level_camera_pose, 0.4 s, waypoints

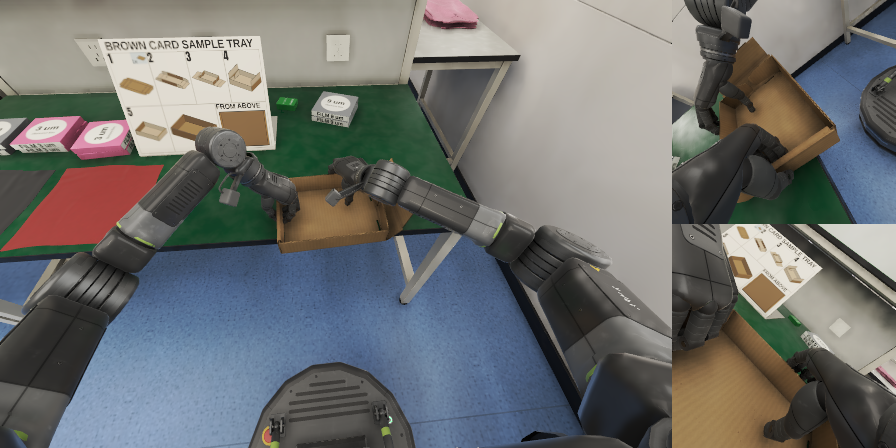R 19 499 474, -13 96 27, -42 -30 86, 75, tips 13 2 125, 21 92 125, 4 92 125, -13 87 122, -28 89 109. L -133 506 376, -16 99 -3, -98 -16 -15, 4, tips 15 -40 123, 21 -58 125, 4 -59 124, -12 -59 121, -27 -59 109. Base. Head -6 46. Camera 530, 1 82 58, 100 -2 0
R505625369487596527458470586075t500500500i500500500m500500500r500500500l500500500 L467626344484599497402484485004t500500500i500500500m500500500r500500500l500500500 B500500500 E500500

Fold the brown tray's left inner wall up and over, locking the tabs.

R505629368487595528458469585078t502496500i500499501l500501500 L466628344480598496403480485001t502473487i499516494m501507497r500501500l499501499 E499500
